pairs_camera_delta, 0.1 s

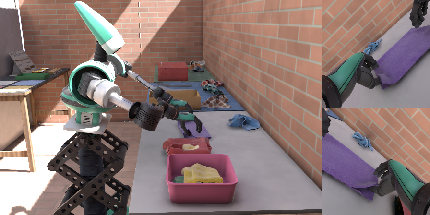R 166 124 1651, 38 87 32, 91 -41 6, 33, tips 15 23 124, 21 71 125, 4 71 125, -13 71 122, -28 73 109. L 146 64 1876, 37 91 18, -91 31 29, 33, tips 15 -23 124, 21 -71 125, 4 -71 126, -12 -71 122, -28 -73 109. Base. Camera 600, -2 -96 -27

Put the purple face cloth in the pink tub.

R: position x=+0 y=-1 z=+0 grip=+1 thumb thumb_x=+0 thumb_y=-1 thumb_z=+0 index index_x=+0 index_y=+2 index_z=+0 middle middle_x=+0 middle_y=+1 middle_z=+0 ring ring_x=+0 ring_y=+2 ring_z=+0 little little_x=+0 little_y=+2 little_z=+0 | L: position x=+0 y=+0 z=+0 rotation rx=+0.0 ry=+0.0 rz=-0.1 grip=+1 thumb thumb_x=+0 thumb_y=+0 thumb_z=+0 index index_x=+0 index_y=-1 index_z=+0 middle middle_x=+0 middle_y=-1 middle_z=+0 ring ring_x=+0 ring_y=-2 ring_z=+0 little little_x=+0 little_y=-1 little_z=+0 | base forward=+0 left=+0 turn_left=+0.0
